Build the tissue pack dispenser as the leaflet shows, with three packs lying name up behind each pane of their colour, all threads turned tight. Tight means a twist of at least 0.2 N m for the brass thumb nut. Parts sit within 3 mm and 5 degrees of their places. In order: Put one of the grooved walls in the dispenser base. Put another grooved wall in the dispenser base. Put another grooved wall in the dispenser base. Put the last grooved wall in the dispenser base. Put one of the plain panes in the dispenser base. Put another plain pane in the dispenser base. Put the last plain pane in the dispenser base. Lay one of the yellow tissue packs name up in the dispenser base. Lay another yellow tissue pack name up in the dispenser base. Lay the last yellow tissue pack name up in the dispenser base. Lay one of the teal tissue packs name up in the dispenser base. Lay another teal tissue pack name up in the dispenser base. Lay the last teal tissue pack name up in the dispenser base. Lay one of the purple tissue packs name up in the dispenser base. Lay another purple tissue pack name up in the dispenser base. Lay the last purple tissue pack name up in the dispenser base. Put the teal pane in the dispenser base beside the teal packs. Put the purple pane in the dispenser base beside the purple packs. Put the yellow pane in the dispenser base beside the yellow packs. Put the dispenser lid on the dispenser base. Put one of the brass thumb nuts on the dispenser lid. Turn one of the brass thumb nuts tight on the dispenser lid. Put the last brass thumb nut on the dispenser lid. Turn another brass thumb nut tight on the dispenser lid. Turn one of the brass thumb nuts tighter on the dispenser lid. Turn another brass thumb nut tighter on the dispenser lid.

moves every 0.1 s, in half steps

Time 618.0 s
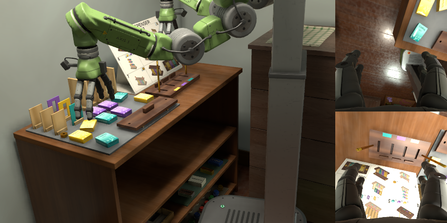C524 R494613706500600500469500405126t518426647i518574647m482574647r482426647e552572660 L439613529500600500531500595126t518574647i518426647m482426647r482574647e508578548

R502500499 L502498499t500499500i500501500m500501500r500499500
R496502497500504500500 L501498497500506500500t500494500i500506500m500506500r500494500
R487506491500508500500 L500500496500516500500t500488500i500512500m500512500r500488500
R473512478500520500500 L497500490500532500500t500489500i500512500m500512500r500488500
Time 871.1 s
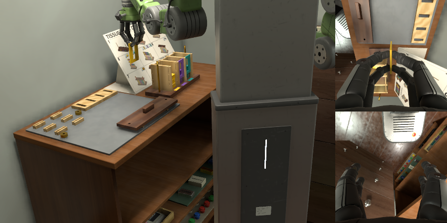C524 R592628612500600500400500498126t518426647i518574647m482574647r482426647e616587541 L460601665499600499415500553000t519506646i518492646m482493647r482507646e490567600

L605476540
L607482536
L607490532
L607500527
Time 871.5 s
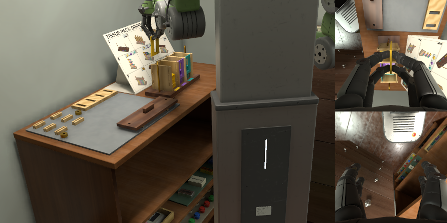C524 R592628612500600500400500498126t518426647i518574647m482574647r482426647e616587541 L482598673499600500415500553000t519506646i518492646m482493647r482507646e498563603

L597516521
L580534514
L553542507
L524540504
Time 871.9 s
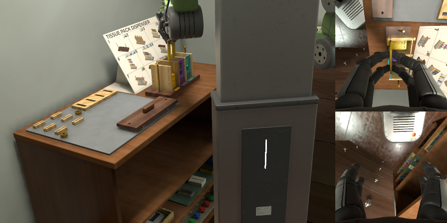C524 R592628612500600500400500498126t518426647i518574647m482574647r482426647e616587541 L497605676499600499415500553000t519506646i518492646m482493647r482507646e504569605

L504528500
Le502470481
hold
L501500497
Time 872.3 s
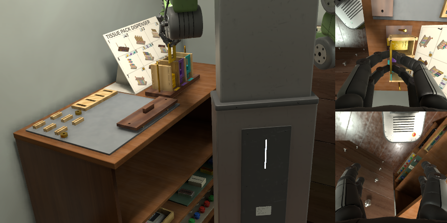C524 R592628612500600500400500498126t518426647i518574647m482574647r482426647e616587541 L497608677500600500415500553000t519506646i518492646m482493647r482507646e504572605

hold
hold
L497500495502500499500
L496504493
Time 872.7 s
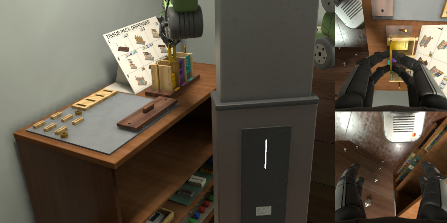C524 R592629612500600500400500498126t518426647i518574647m482574647r482426647e616587541 L497609676500600500415500553000t519506646i518492646m482493647r482507646e504573605

L498508492501498497500
L500508496e501500497
L499506498500500500500e501498497
L500506500e502500499
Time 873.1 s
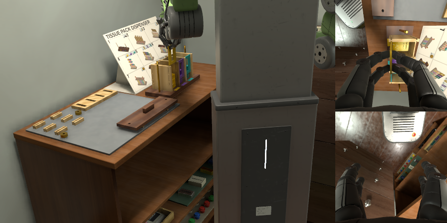C524 R592628612500600500400500498126t518426647i518574647m482574647r482426647e616587541 L497611676501600500415501553000t519506646i518492646m482493647r482507646e504573603

L502510499e502502499
L501510497e501502497
Le501502497
hold
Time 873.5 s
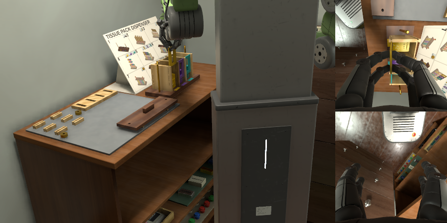C524 R592628612500600500400500498126t518426647i518574647m482574647r482426647e616587541 L497612676501600500415501553000t519506646i518492646m482493647r482507646e504574603

L499498498
hold
hold
L501512497e500502496
L501528497e501508493
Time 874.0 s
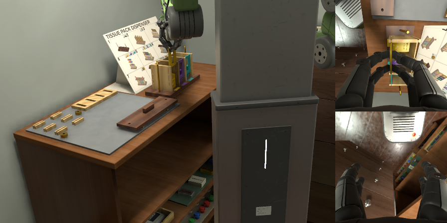C524 R592628612500600500400500498126t518426647i518574647m482574647r482426647e616587541 L497613676501600500415501553000t519506646i518492646m482493647r482507646e504574603

L501548497e500520491
L499564498
L500568500
L500562500
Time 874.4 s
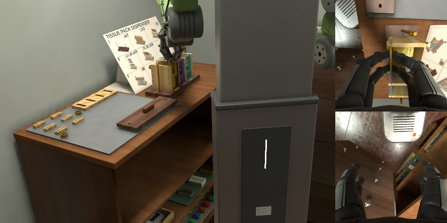C524 R592628612500600500400500498126t518426647i518574647m482574647r482426647e616587541 L497627676501600500415501553000t519506646i518492646m482493647r482507646e504580601

L501546497i500527483m500529483r500472484
L501530497
L501512497
hold
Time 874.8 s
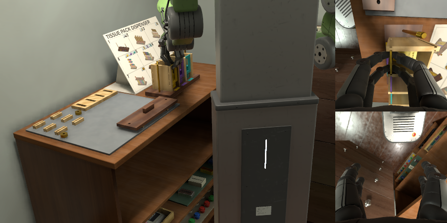C524 R592628612500600500400500498126t518426647i518574647m482574647r482426647e616587541 L497633676501600500415501553000t519506646i518492646m482493647r482507646e504583600

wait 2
L499500498
hold
Lt500485492i500521488m500523488r500478489
Lt500495498i500508497m500508497r500492497
Lt500501500i500499500m500499500r500501500
Lt500501500i500499500m500499500r500501500
Lt500502500i500499500m500499500r500501500
Lt500502500i500498500m500498500r500502500
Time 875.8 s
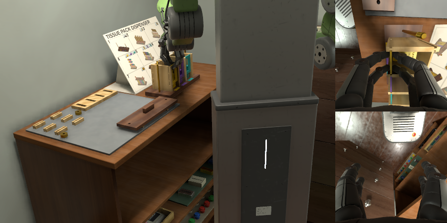C524 R592629612500600500400500498126t518426647i518574647m482574647r482426647e616587541 L497633676501600500415501553003t519509647i518490646m482491647r482509647e504583600

Lt500506500i500495500m500494500r500505500
Lt500507500i500492500m500492499r500508499
Li500494500m500494499r500506499
Lt500503500i500498500r500503500
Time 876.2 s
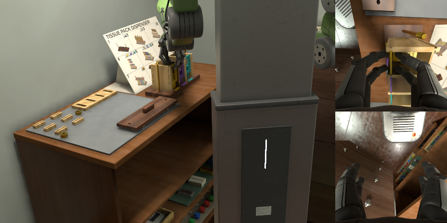C524 R592628612500600500400500498126t518426647i518574647m482574647r482426647e616587541 L497633676501600500415501553017t519516647i518483646m482484646r482516646e504583600

Lm500499500
hold
hold
L501486497t500506500i500494500m500494500r500506500
L501472497t500507500i500493500r500507500
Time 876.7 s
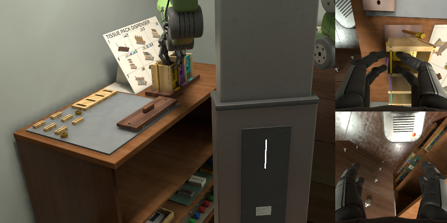C524 R592628612500600500400500498126t518426647i518574647m482574647r482426647e616587541 L497631676501600500415501553022t519519647i518481646m482481646r482519647e504583600

L503458487m500494500r500506500
L503454474500502500500
L504462445500506500500
L502478419500510500500
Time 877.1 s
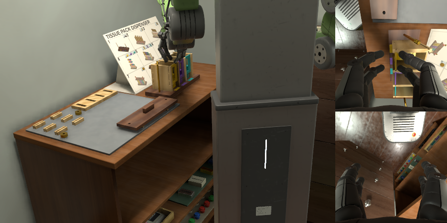C524 R592629612500600500400500498126t518426647i518574647m482574647r482426647e616587541 L497623668501600501416500555030t519523647i518477646m482477646r482523647e505581596

L490508409498512501500
L477536413498516501500
L466558423498518501500
L458570434498518501500
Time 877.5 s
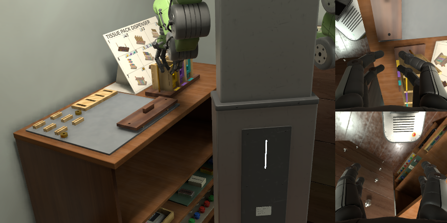C524 R592628612500600500400500498126t518426647i518574647m482574647r482426647e615587541 L492631651501600501423500564030t519523647i518477646m482477646r482523647e506585579

L450570440498516501500
L442564442500514500500
L438550444500510500500
L438536446499506503500
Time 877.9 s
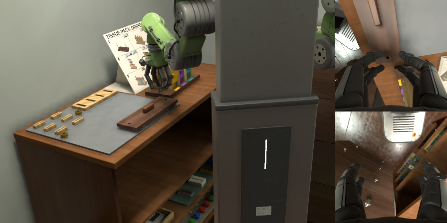C524 R592628612500600500400500498126t518426647i518574647m482574647r482426647e616587541 L482643640501600500429500571030t519523647i518477646m482477646r482523647e507590568

L453524459499504503500
L471516474
L488508488
hold
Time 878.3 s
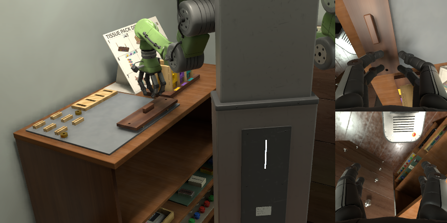C524 R592628612500600500400500498126t518426647i518574647m482574647r482426647e616587541 L475647634500600500430500572030t519523647i518477646m482477646r482523647e508590565

L500498500
hold
R501498497
R501488497e500488500 L500488500e500484500
R500474500e498474501 L500472500e500468500
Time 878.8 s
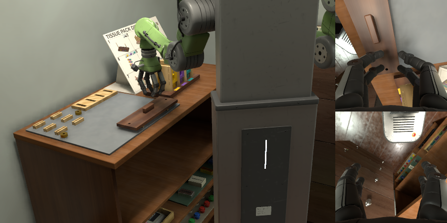C524 R592628611500600500400500498126t518426647i518574647m482574647r482426647e616587541 L474646634500600500430500572030t519523647i518477646m482477646r482523647e508589565

R500460500e498460501 L500460500e500458500
R500460500e500460500 L501462497e502460499
R502470499e500470500 L501470497e500470500
R499486498 L501486497
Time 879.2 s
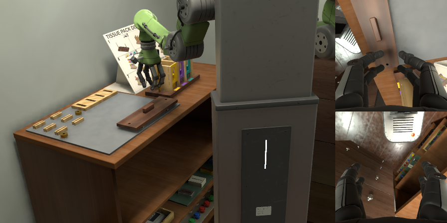C524 R592620612500600500400500498126t518426647i518574647m482574647r482426647e615579541 L475638634500600500430500572030t519523647i518477646m482477646r482523647e508581565

R499496498
hold
hold
hold
B503497505
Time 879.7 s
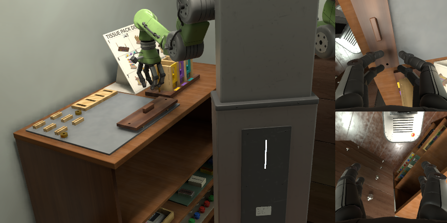C524 R592620612500600500400500498126t518426647i518574647m482574647r482426647e616579541 L474638634500600500430500572030t519523647i518477646m482477646r482523647e508581565

B510489519
R503500501 B519477537
B528467553
B534462562
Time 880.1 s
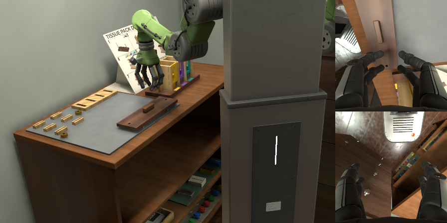C524 R592619618501600501400501490126t518426647i518574647m482574647r482426647e623579554 L473638632501600501425500566030t519523647i518477646m482477646r482523647e514581567

B536460565
B534462562
B528469552
B519479537
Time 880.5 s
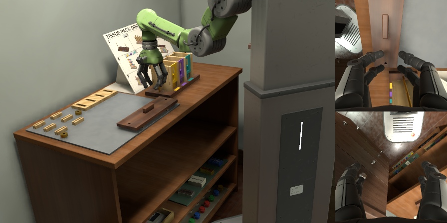C524 R596620641500600500404500472126t518426647i518574647m482574647r482426647e636579580 L476637633500600500414500552030t519523647i518477646m482477646r482523647e526581574

B509490518
hold
hold
hold
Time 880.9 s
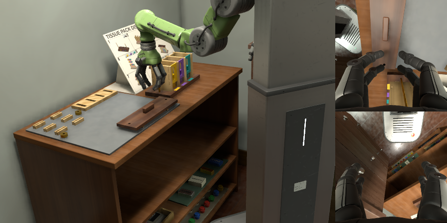C524 R594619645500600500405500468126t518426647i518574647m482574647r482426647e637579585 L474638631500600500412500548030t519523647i518477646m482477646r482523647e527581575

hold
hold
hold
hold
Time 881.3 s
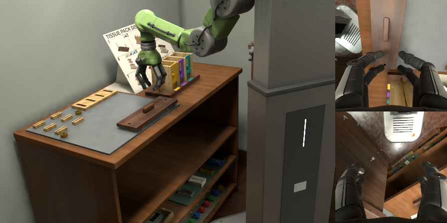C524 R594620645500600500405500468126t518426647i518574647m482574647r482426647e637579585 L475638632500600500412500548030t519523647i518477646m482477646r482523647e527581575

hold
hold
hold
hold
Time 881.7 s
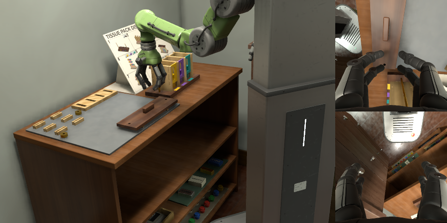C524 R594620645500600500405500468126t518426647i518574647m482574647r482426647e637579585 L475638631500600500412500548030t519523647i518477646m482477646r482523647e527581576

Re500498500 Le498514501
hold
hold
hold
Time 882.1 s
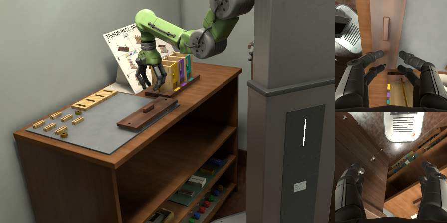C524 R594620645500600500405500468126t518426647i518574647m482574647r482426647e637578585 L475638632500600500412500548030t519523647i518477646m482477646r482523647e527583576

hold
hold
L500500496
L493508481500502500500
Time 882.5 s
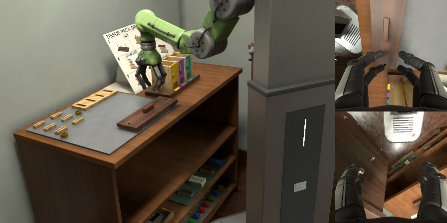C524 R594620645500600500405500468126t518426647i518574647m482574647r482426647e637578585 L475638631500600500412500548030t519523647i518477646m482477646r482523647e527583576

L485518456500506500500
L481524436500508500500
L484524428500508500500
L489520436500508500500
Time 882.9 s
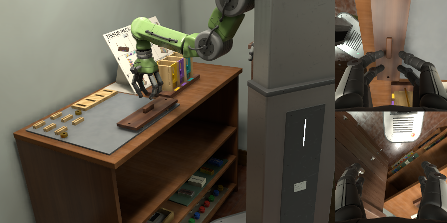C524 R594620645500600500405500468126t518426647i518574647m482574647r482426647e637578585 L471643618501600500415500553030t519523647i518477646m482477646r482523647e531583572

L496512460
hold
hold
hold
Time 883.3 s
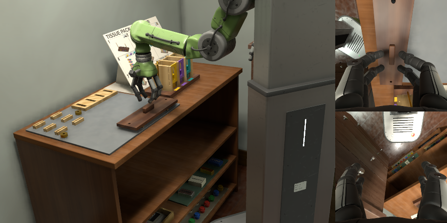C524 R594620645500600500405500468126t518426647i518574647m482574647r482426647e637578585 L471644615500600500416500554030t519523647i518477646m482477646r482523647e534583571

hold
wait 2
L500500500
L501500502
hold
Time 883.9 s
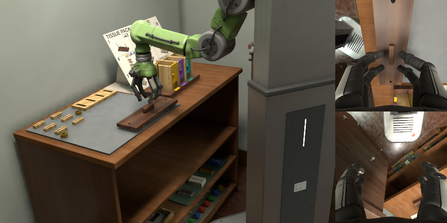C524 R594620645500600500405500468126t518426647i518574647m482574647r482426647e637578585 L471644615500600500416500554030t519523647i518477646m482477646r482523647e534584571

hold
hold
L500510500
L500522500
L500534500
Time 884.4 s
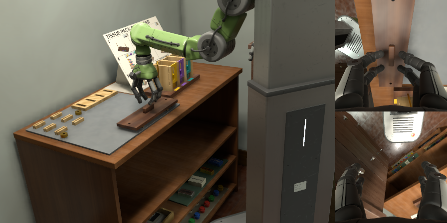C524 R594620645500600500405500468126t518426647i518574647m482574647r482426647e637578585 L471646615500600500416500554030t519523647i518477646m482477646r482523647e533584571

L500542500
L500538500
L500526500
L500514500
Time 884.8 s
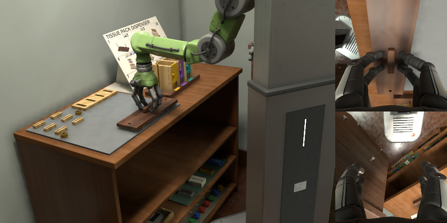C524 R594620645500600500405500468126t518426647i518574647m482574647r482426647e637578585 L471654615501600500416500554030t519523647i518477646m482477646r482523647e533586571

hold
hold
hold
Lt500495500i500504500m500505500r500495500
hold
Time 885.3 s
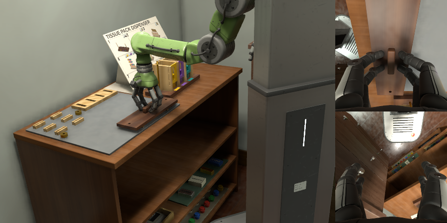C524 R594620645500600500405500468126t518426647i518574647m482574647r482426647e637578585 L471654615500600500416500554026t519521647i518478646m482479647r482521647e533586571

Lt500495500i500504500r500495500
Lt500495500i500504500m500505500r500495500
Lt500495500i500504500m500505500r500495500
Lt500495500i500504500m500505500r500495500
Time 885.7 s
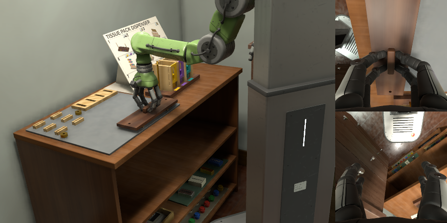C524 R594620645500600500405500468126t518426647i518574647m482574647r482426647e637578585 L471654615500600500416500554017t519515647i518482646m482484647r482516647e533586571

Lt500497500i500504500m500505500r500495500
Lt500501500i500504501m500501500r500497500
Lt500495498i500505498m500507497r500493497
Lt500486494i500517492m500519491r500481491
Lt500478489i500527485m500529484r500470483
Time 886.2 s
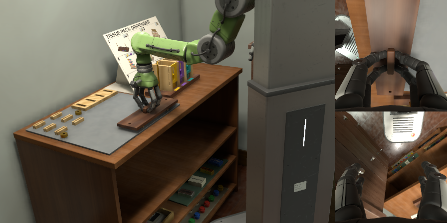C524 R594620645500600500405500468126t518426647i518574647m482574647r482426647e637578585 L471654615500600500416500554012t519513647i518486646m482486646r482513647e533586571

Lt500477488i500530483m500531482r500468481
L500490500m500531483r500469483
L500476500t500479489
L504462512501508502500r500470483
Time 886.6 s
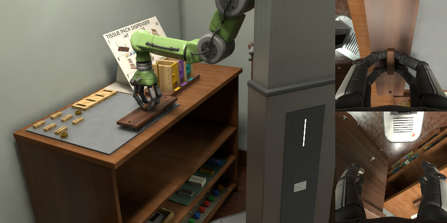C524 R594620645500600500405500468126t518426647i518574647m482574647r482426647e637578585 L471652616500600500416500554010t519512646i518486646m482486646r482512646e533586571

L511452530500518500500
L520452555498528501500
L532462573500536500500
L545468582500536500500
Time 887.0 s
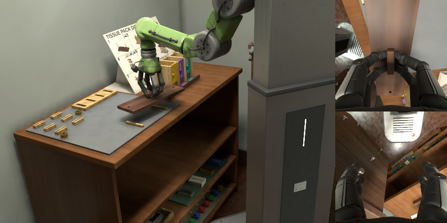C524 R594620645500600500405500468126t518426647i518574647m482574647r482426647e637578585 L476643628500600500430500571010t519512646i518486646m482486646r482512646e530584573

L559466582500528500500
L571460576502516499500
L579454568502504499500
L579448561501492497500
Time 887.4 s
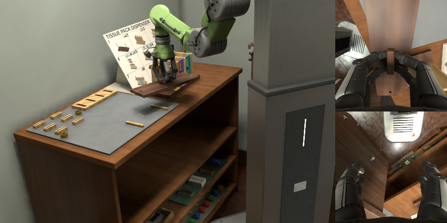C524 R594620645500600500405500468126t518426647i518574647m482574647r482426647e637578585 L488636642499600500437500578010t519512646i518486646m482486646r482512646e527582576

L579442559501482497500
L571440563502476499500
L563438569502474499500
L550438578501474497500
